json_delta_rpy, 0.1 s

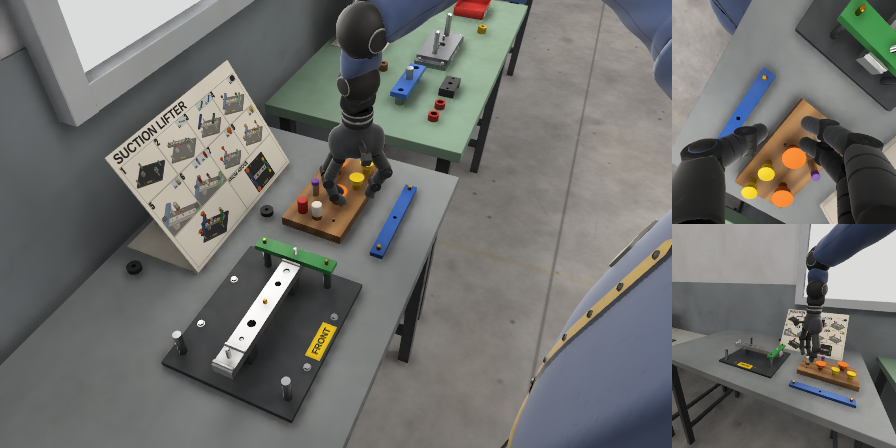R 658 -218 127, 0 0 -100, 68 73 0, 42, tips 0 -33 177, 15 31 178, -15 32 178. Base. Camera 180 466 856, 43 -56 -71, -79 -61 0

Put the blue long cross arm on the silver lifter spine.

{"arm": {"position": {"x": -12.0, "y": -19.3, "z": -9.1}, "rotation": {"roll": 0.2, "pitch": -0.1, "yaw": -7.0}}}
